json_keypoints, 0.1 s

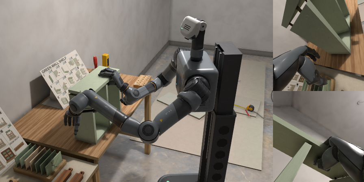R 565 -153 323, 96 -27 4, -5 -2 100, 11, tips 17 31 123, 24 58 125, 6 59 124, -14 59 120. L 694 146 175, 18 11 -98, -37 93 3, 70, tips 17 -3 124, 27 -90 125, 6 -90 125, -16 -90 121. Base. Camera 383 1427 1092, -1 -88 -48, -100 2 -1
{"right": {"points": [449.1, -120.6, 317.9, 565.3, -152.6, 307.4, 563.9, -153.1, 338.0], "thumb": [17.2, 31.0, 123.2], "index": [24.5, 57.7, 124.6], "middle": [5.6, 58.6, 123.7], "ring": [-13.7, 59.2, 120.4]}, "left": {"points": [672.2, 133.8, 292.0, 677.3, 188.2, 176.0, 710.6, 104.7, 173.2], "thumb": [16.7, -3.5, 123.7], "index": [27.5, -89.8, 125.1], "middle": [5.6, -90.1, 124.9], "ring": [-16.5, -90.1, 120.9]}, "base": [0.0, 0.0, 0.000]}

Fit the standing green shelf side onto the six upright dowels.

{"right": {"points": [448.0, -120.1, 309.1, 564.0, -151.9, 303.5, 563.1, -152.5, 323.5], "thumb": [30.0, 83.8, 87.1], "index": [22.4, 27.2, 107.4], "middle": [5.6, 42.2, 115.9], "ring": [-12.6, 47.6, 116.1]}, "left": {"points": [672.1, 133.7, 291.8, 677.3, 188.1, 175.9, 710.5, 104.6, 173.1], "thumb": [17.4, -3.2, 123.8], "index": [27.7, -89.6, 125.1], "middle": [5.6, -90.9, 124.9], "ring": [-16.7, -89.9, 120.7]}, "base": [-0.1, 0.0, 0.000]}
